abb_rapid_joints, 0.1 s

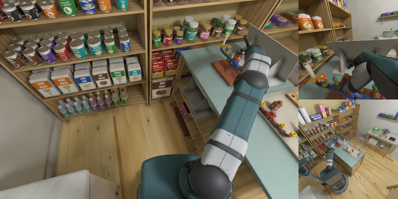R joints 33 67 41 13 60, 813 -447 207, 73 15 -67, 22 -97 3, 36, tips 15 12 125, 15 81 126, 6 44 74. Torso joints 687. Base. Head 0 54. Camera 13 173 768, 58 0 -81, 0 -100 0
MoveAbsJ [33.1,67.4,40.8,12.8,60.4], vmax, fine, tool0;
g_MoveTo 35.6;
Set_thumb [15.0,11.9,124.6];
Set_index [15.1,81.1,125.6];
Set_middle [6.4,43.9,74.2];
Set_torso [686.7];
Set_base [0.0,0.0,0.0];
Set_head [-0.1,54.5];

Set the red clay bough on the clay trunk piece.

MoveAbsJ [33.7,62.2,44.2,14.5,60.3], vmax, fine, tool0;
Set_thumb [15.0,12.1,124.6];
Set_index [15.0,81.5,125.6];
Set_middle [6.4,43.9,73.9];
Set_base [-0.1,0.0,0.0];
